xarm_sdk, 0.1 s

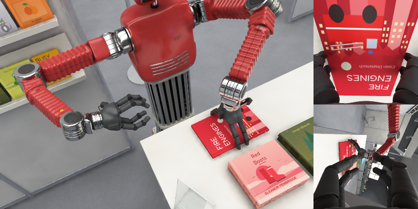R 437 -243 216, 4 97 -24, -19 25 95, 35, tips 18 -26 147, 18 25 146, -18 25 146, -18 -25 146. L 531 47 6, 0 0 -100, 100 0 0, 126, tips 18 90 135, 18 -92 135, -18 -91 135, -18 91 135. Camera 972 -319 842, -64 15 -75, 40 90 -16
right.set_servo_cartesian([437.1, -242.9, 216.4, 104.4, 11.4, -179.2])
right.set_gripper_position(237)
right.move_thumb(18.4, -25.9, 146.8)
right.move_index(18.4, 25.3, 146.3)
right.move_middle(-18.4, 25.3, 146.3)
right.move_ring(-18.4, -25.3, 146.3)
left.set_servo_cartesian([530.6, 47.3, 5.6, -179.9, -0.1, 89.7])
left.set_gripper_position(850)
left.move_thumb(18.4, 90.4, 135.3)
left.move_index(18.4, -91.6, 135.2)
left.move_middle(-18.4, -91.5, 135.4)
left.move_ring(-18.4, 91.4, 135.4)

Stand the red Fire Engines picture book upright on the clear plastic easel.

right.set_servo_cartesian([436.1, -243.0, 217.0, 104.4, 11.4, -179.2])
right.set_gripper_position(239)
right.move_thumb(18.4, -26.1, 146.9)
right.move_index(18.4, 25.6, 146.3)
right.move_middle(-18.4, 25.6, 146.3)
right.move_ring(-18.4, -25.6, 146.3)
left.set_servo_cartesian([530.4, 40.3, 31.6, -180.7, 0.0, 86.9])
left.move_thumb(18.4, 72.2, 143.5)
left.move_index(18.4, -62.4, 147.4)
left.move_middle(-18.4, -63.3, 147.4)
left.move_ring(-18.4, 64.2, 147.4)
